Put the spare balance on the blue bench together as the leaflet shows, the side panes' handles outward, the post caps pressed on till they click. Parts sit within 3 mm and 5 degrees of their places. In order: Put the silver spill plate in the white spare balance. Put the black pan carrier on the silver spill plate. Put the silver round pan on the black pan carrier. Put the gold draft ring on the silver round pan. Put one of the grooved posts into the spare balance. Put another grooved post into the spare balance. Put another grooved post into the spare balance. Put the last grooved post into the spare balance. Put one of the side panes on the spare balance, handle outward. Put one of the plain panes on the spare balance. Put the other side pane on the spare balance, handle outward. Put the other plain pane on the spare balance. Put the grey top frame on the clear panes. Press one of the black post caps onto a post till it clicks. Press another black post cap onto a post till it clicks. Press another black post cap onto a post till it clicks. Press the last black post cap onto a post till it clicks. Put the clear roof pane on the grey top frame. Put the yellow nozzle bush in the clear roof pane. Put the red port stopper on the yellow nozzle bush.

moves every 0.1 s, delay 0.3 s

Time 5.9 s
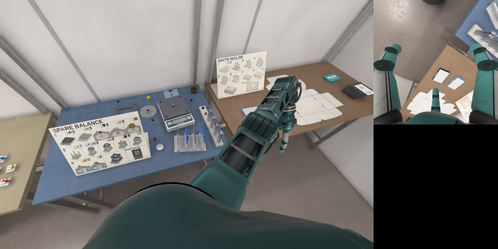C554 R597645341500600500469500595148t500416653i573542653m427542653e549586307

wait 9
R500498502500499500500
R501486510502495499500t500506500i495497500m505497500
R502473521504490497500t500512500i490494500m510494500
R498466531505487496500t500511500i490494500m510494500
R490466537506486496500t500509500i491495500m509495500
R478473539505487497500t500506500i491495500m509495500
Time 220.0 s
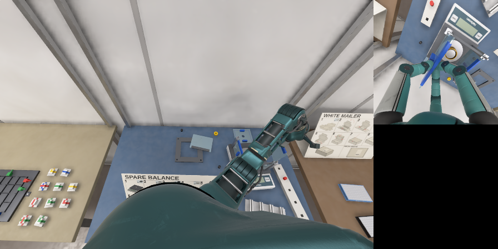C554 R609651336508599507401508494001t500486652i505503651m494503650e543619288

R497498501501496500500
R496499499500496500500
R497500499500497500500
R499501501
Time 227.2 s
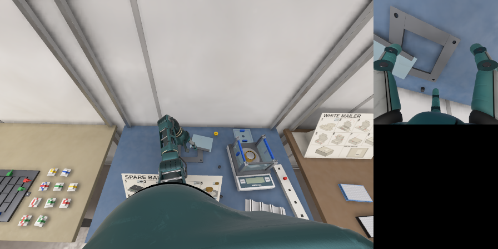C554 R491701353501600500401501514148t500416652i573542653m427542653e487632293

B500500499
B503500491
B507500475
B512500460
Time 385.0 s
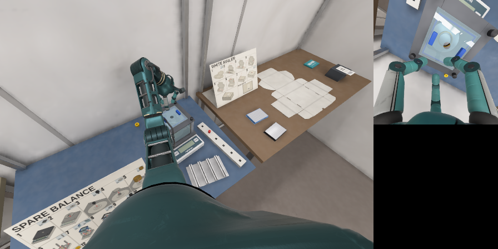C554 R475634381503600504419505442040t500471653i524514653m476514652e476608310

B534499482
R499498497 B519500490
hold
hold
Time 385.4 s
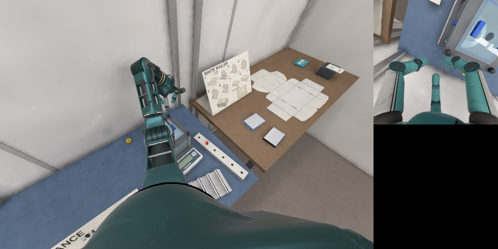C554 R476635381503600503419504442040t500471653i524514653m476514652e476608310

hold
hold
hold
R500502503
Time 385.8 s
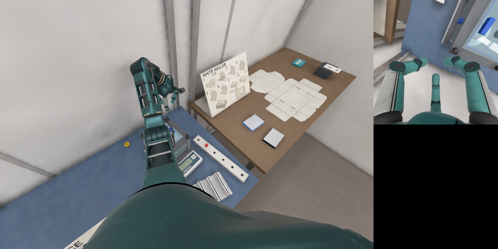C554 R475634381503600504419505442040t500471653i524514653m476514652e476608313

hold
hold
hold
hold
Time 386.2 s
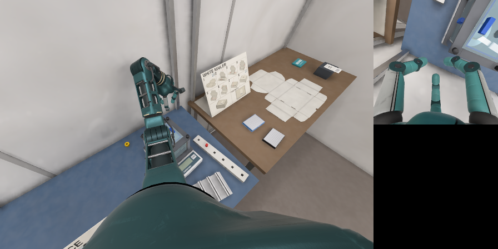C554 R475635381503600503419505442040t500471653i524514653m476514652e476608312

R486508496500498500500
R472515492499496500500
R461520487499494500500
R458521485499494500500
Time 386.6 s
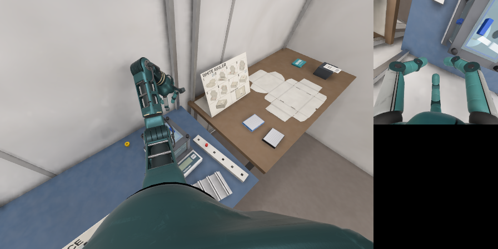C554 R475634381503600504419505442040t500471653i524514653m476514652e476608313

R457523483499494501500
R458523484499493501500
R460526483499493501500
R461527481499493501500
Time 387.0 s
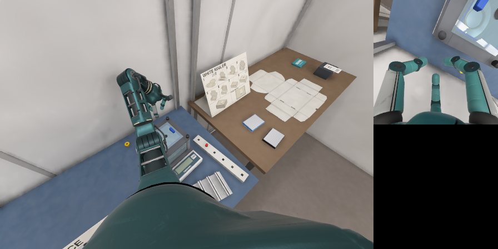C554 R461642376503600503423504436040t500471653i524514653m476514652e469612308

R462527479498493500500
R463528477497493499500
R465529477496492499500
R466530477495491499500
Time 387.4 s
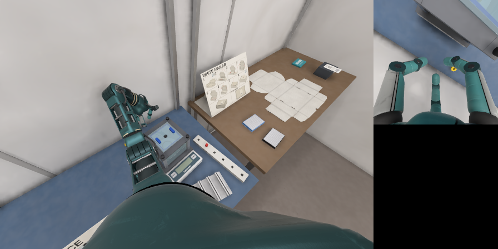C554 R441654367502600501431502428040t500471653i524514653m476514652e462616301

R465530480496489499500
R465530483498486499500
R466529489501485502500
R469528495504486505500
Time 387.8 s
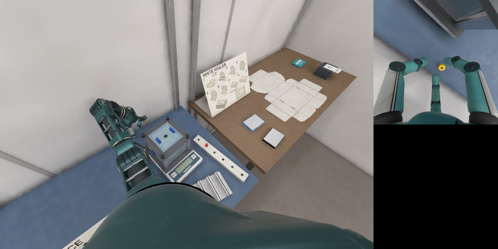C554 R426667358504600495441499420040t500471653i524514653m476514652e455617296

R478526499504490505500
R489522501503494504500
R496513502502497503500
R499505501
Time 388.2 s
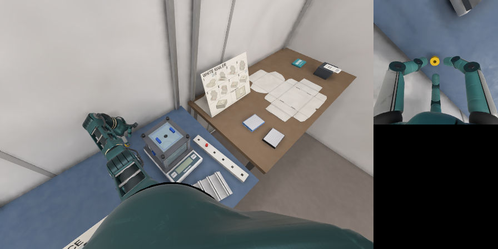C554 R413680353503600498458499409040t500471653i524514653m476514652e450616292

hold
hold
hold
R501507500500500499500
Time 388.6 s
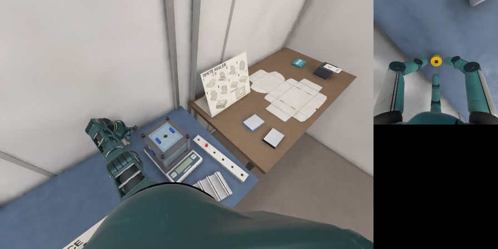C554 R410684354500600500462500408040t500471653i524514653m476514652e450616291

R502514499
R501514499
R500511500
R500506500
R500503500
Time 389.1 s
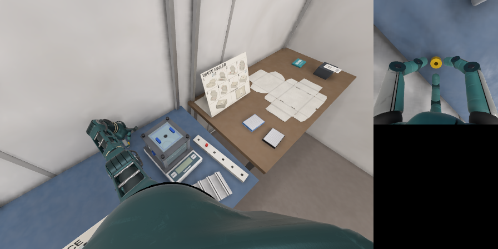C554 R411687354501600500462500408040t500471653i524514653m476514652e449616292

hold
hold
Rt500504500i497498500m502499500
Rt500506500i495497500m504498500
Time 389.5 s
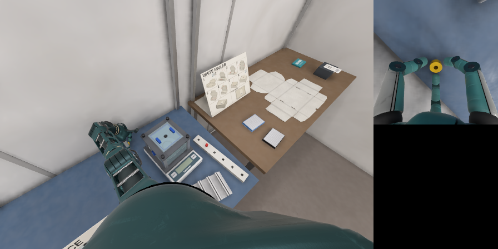C554 R411690354501600500462500408040t500471653i524514653m476514652e448614292

hold
Rt500506500i495497500m504498500
Rt500506500i495497500m504498500
Rt500506500i495497500m504498500
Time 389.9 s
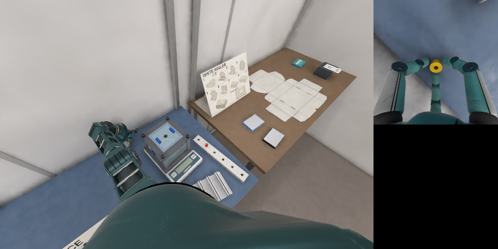C554 R411690354500600500462500408033t500475653i521512653m478513652e448614292

Rt500503500i497498500m504498500
Rt500503498i495497497m503498498
Rt500507496i490494495m508495496
Rt500512494i486492492m513492493
Ri486492492
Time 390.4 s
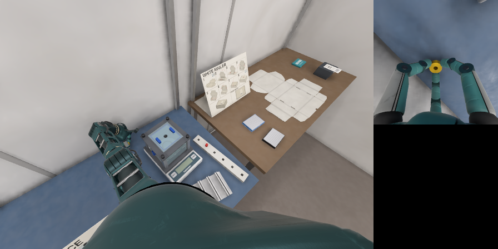C554 R411690354500600500462500408024t500481653i517510654m481511653e448614292

hold
hold
R501491499500501500500i487492493
R503482498499502499500
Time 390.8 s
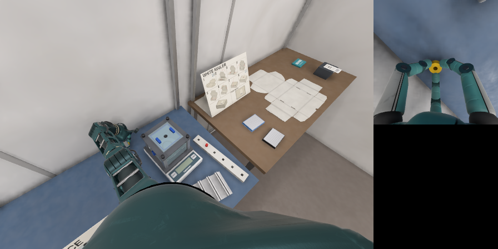C554 R411690354500600500462500408022t500481652i516509652m482510652e448614292

R507477495497507496500
R512475493496511495500
R515470494496514495500
R518465497497514497500
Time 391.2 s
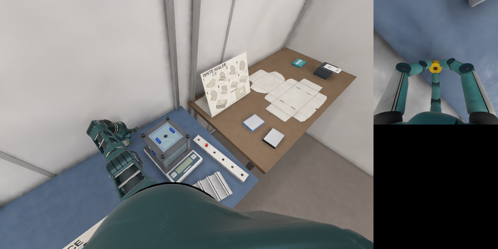C554 R412686353502600499460500409022t500481652i516509652m482510652e449616291

R518457501500510500500
R519454502502506502500
R519454499503501503500
R520456495503498503500
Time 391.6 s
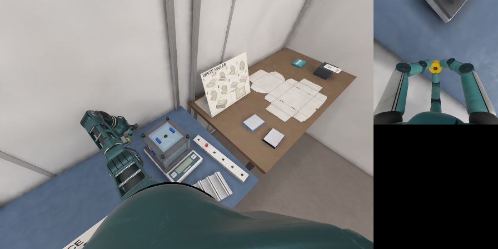C554 R418672351506600494443498418022t500481652i516509652m482510652e450616292

R518465493502497502500
R514474493502497501500
R508486496
hold
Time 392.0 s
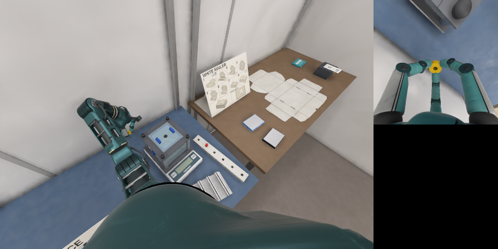C554 R426653350501600499442500419022t500481652i516509652m482510652e455621291

hold
hold
R500500500
Rm512492494
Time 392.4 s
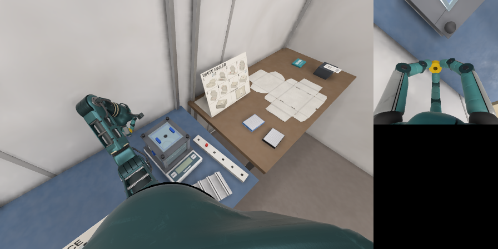C554 R429648349500600500444500417022t500481652i516509652m482510652e456623290

R500495500i488492494m512492494e500495500
R500488500i488492494m512492494e500488500
R500481500i488492494m512492494e500481500
R500475500i487491493m512492494e499477501
R500472500i487491493m512492494e498476502
